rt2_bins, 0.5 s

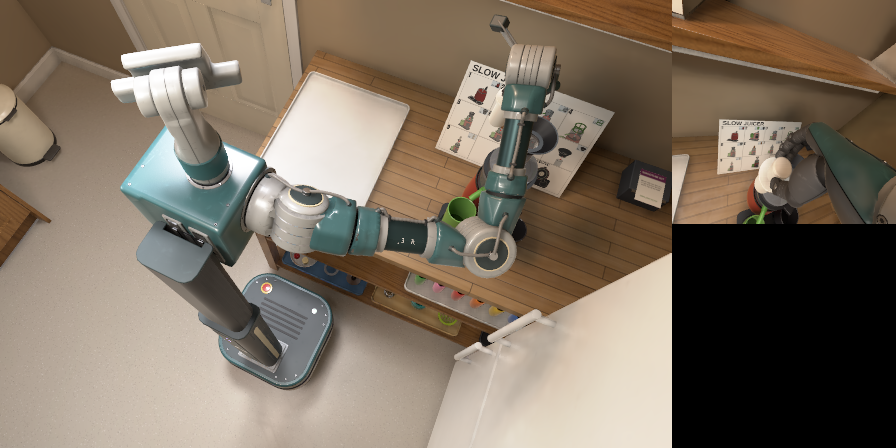R 545 -432 1336, 12 21 -97, 84 -54 -1, 24, tips 15 25 124, 23 64 125, 7 65 125, -10 43 56, -22 41 51. Base. Camera -212 -374 2151, 35 17 -92, 43 -90 0

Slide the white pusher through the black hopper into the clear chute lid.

0 137 63 123 128 129 101 230 128 128 128 128 128 128 128 128 128 128 128 128 128 128 128 128 128 128
